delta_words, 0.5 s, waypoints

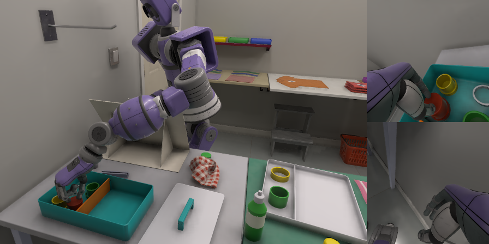R -223 705 1273, 40 91 4, -91 40 -8, 30, tips 15 24 124, 21 69 126, 4 69 125, -12 70 122. L -319 505 578, -2 100 -1, 84 2 54, 5, tips 14 -33 124, 15 -62 125, 6 -43 74, -10 -40 66. Base. Camera 1388, 1 40 92, 100 -2 0

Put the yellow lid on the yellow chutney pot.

R left 1 up 1 near 1t500500500i500500500m500499500r500500500 L right 4 up 7 away 1 tipright 1 open 7t501504501i500496501m500500500r500500500 B500500500
